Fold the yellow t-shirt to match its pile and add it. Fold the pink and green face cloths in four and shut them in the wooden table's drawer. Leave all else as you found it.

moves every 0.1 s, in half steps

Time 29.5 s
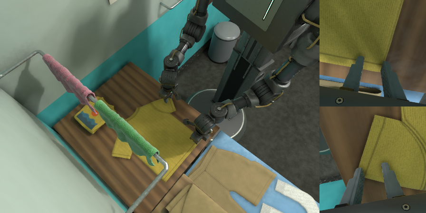C563 R510780404500600500433500426030e545711470 L548780342500600500568500573030e617712374

L500500500
hold
R501502501 L500502500
R501504501 L500504500
R500506500 L500506500
R500506500 L500506500
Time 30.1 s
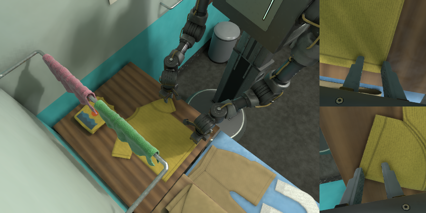C563 R510781404500600500433500426030e544711471 L548781342500600500568500573030e617712375

R500506500 L500506500
R500506500 L500506500
R500506500 L500506500
hold
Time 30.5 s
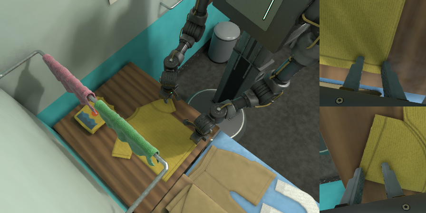C563 R510782404500600500433500426030e544711471 L548782342500600500568500573030e617712375

R500506500
hold
hold
R500506500500500500490 L500506500503500500492
R500504500500500500490
